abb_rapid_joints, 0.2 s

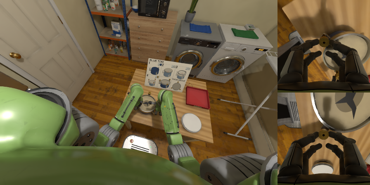R joints -22 -21 44 81 133 131 150, 401 -69 871, 0 0 -100, 100 7 0, 22, tips 19 -19 147, 18 19 147, -18 13 145, -18 -13 145. L joints -15 -23 42 86 49 -133 -140, 398 113 872, 0 1 -100, 91 -41 0, 23, tips 18 20 146, 18 -19 146, -18 -13 144, -18 13 144. Torso joints 795. Base. Camera 97 18 1626, 49 13 -86, 26 -97 0
T_ROB_R: MoveAbsJ [-21.8,-20.8,44.0,80.9,132.7,130.9,150.3], vmax, fine, tool0;
T_ROB_R: g_MoveTo 21.8;
T_ROB_R: Set_thumb [18.6,-18.7,146.9];
T_ROB_R: Set_index [18.4,19.1,147.3];
T_ROB_R: Set_middle [-18.4,12.8,144.8];
T_ROB_R: Set_ring [-18.4,-12.9,144.8];
T_ROB_L: MoveAbsJ [-15.1,-22.8,41.7,86.2,48.6,-132.8,-140.4], vmax, fine, tool0;
T_ROB_L: g_MoveTo 23.5;
T_ROB_L: Set_thumb [17.9,20.3,146.3];
T_ROB_L: Set_index [18.4,-19.1,146.3];
T_ROB_L: Set_middle [-18.4,-13.1,144.2];
T_ROB_L: Set_ring [-18.4,13.1,144.4];
Set_torso [795.4];
Set_base [0.0,0.0,0.0];

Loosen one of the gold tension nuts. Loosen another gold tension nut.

T_ROB_R: MoveAbsJ [-21.8,-21.4,47.8,76.0,134.4,128.3,130.5], vmax, fine, tool0;
T_ROB_R: g_MoveTo 5.9;
T_ROB_R: Set_thumb [18.5,-3.5,140.4];
T_ROB_R: Set_index [18.4,-1.7,137.5];
T_ROB_R: Set_middle [-18.4,0.5,138.3];
T_ROB_R: Set_ring [-18.4,-0.5,138.3];
T_ROB_L: MoveAbsJ [-15.1,-21.3,41.3,84.8,48.4,-132.5,-118.7], vmax, fine, tool0;
T_ROB_L: g_MoveTo 6.9;
T_ROB_L: Set_thumb [18.0,7.0,140.8];
T_ROB_L: Set_index [18.4,-0.2,139.3];
T_ROB_L: Set_middle [-18.4,-0.1,139.2];
T_ROB_L: Set_ring [-18.4,-0.4,138.2];
Set_torso [797.6];
Set_base [0.1,0.1,0.0];
